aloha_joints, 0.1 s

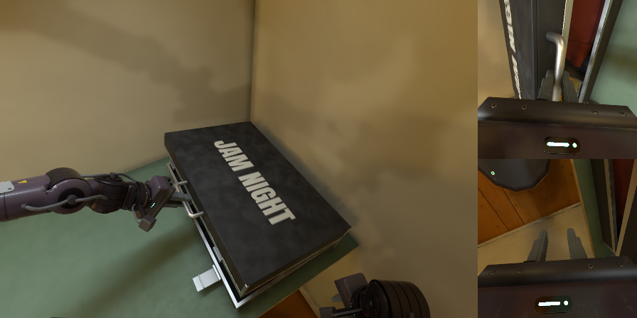R joints -42 -7 2 140 -14 -90 -107, 271 -199 142, 13 5 -99, 91 40 14, 31. L joints 82 84 -115 119 -19 1 -25, 450 226 200, 45 -54 -71, -46 54 -71, 12. Torso joints 857. Base. Head 10 48. Camera 131 16 767, 66 11 -74, 17 -99 0
[1.429, 1.471, -2.011, 2.085, -0.323, 0.023, -0.433, 0.11, -0.734, -0.129, 0.038, 2.435, -0.244, -1.574, -1.864, 0.28, 0.857, 0.000, 0.000, 0.000, 0.173, 0.837]

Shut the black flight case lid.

[1.382, 1.456, -2.037, 2.047, -0.259, 0.035, -0.471, 0.10, -0.734, -0.130, 0.039, 2.435, -0.244, -1.573, -1.865, 0.28, 0.857, 0.000, 0.000, 0.000, 0.172, 0.837]
